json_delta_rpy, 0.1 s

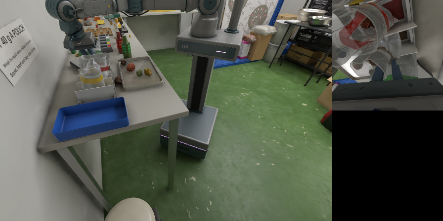R 527 -415 943, -33 -9 -94, 49 -87 -9, 17. Base. Camera 1029 191 1236, -69 -30 -66, -40 92 0

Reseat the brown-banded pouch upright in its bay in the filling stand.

{"arm": {"position": {"x": 0.7, "y": -1.2, "z": 0.1}, "rotation": {"roll": -0.1, "pitch": 0.0, "yaw": 0.0}, "grip": 0.19}}
